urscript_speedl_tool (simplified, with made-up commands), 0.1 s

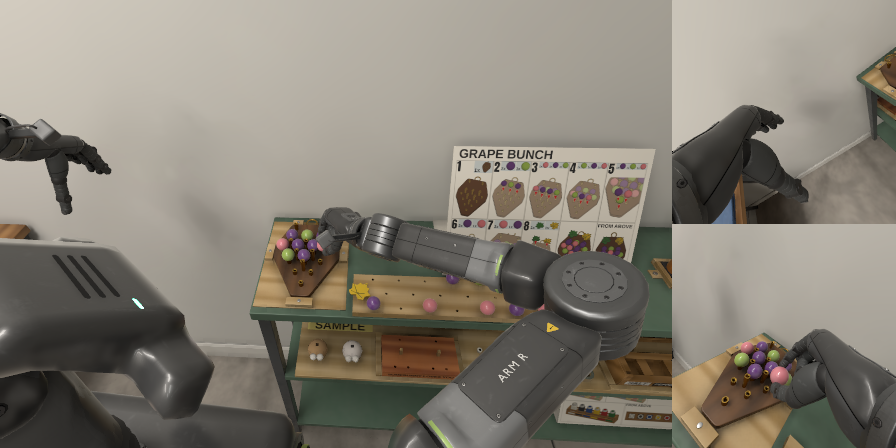R -39 605 566, -38 91 17, -27 -28 92, 13, tips 15 27 124, 15 67 126, 7 44 66, -10 41 59, -22 41 53. L -478 424 549, 0 100 0, -11 0 -99, 96, tips 15 12 123, 21 -106 124, 4 -106 125, -13 -107 122, -28 -104 102. Base. Camera 714, -2 70 72, 100 2 0

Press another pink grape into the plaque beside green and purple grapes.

right: speedl(in_tool([0.005, 0.041, 0.024, 0.01, 0.31, 0.43]), a=5)
right: rq_move(255)
right: set_thumb([0.000, 0.000, 0.000])
right: set_index([0.000, 0.000, 0.000])
right: set_middle([0.000, 0.000, 0.000])
right: set_ring([0.000, 0.000, 0.000])
right: set_little([0.000, 0.000, 0.000])
left: speedl(in_tool([-0.004, -0.003, 0.002, 0.00, 0.00, 0.00]), a=5)
left: rq_move(0)
left: set_thumb([0.000, 0.000, 0.000])
left: set_index([0.000, 0.000, 0.000])
left: set_middle([0.000, 0.000, 0.000])
left: set_ring([0.000, 0.000, 0.000])
left: set_little([0.000, 0.000, 0.000])
set_base([0.000, 0.000, 0.00])
